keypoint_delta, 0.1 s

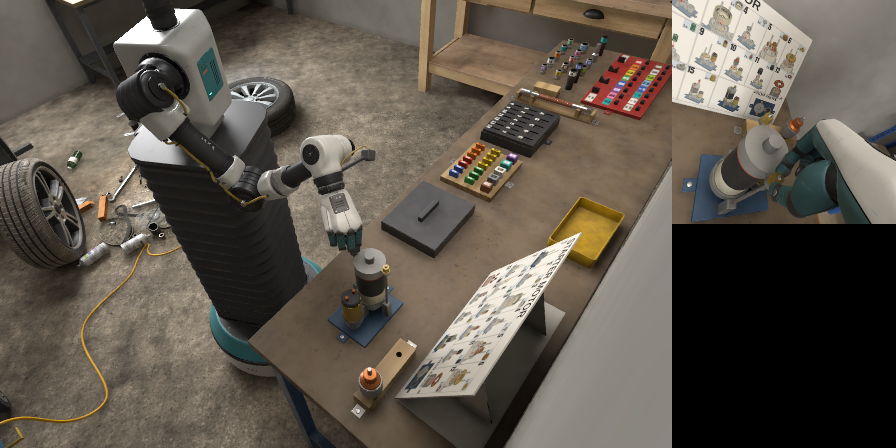R -36 770 639, 3 99 -12, 32 -12 -94, 1, tips 15 34 125, 16 57 126, 7 43 73, -10 40 65, -22 39 59. Base. Camera 970, -7 73 68, 100 10 0

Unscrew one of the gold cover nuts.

R499500501500499491507500505t501516495i503486495m500500497r500500497l501500497 B500500500
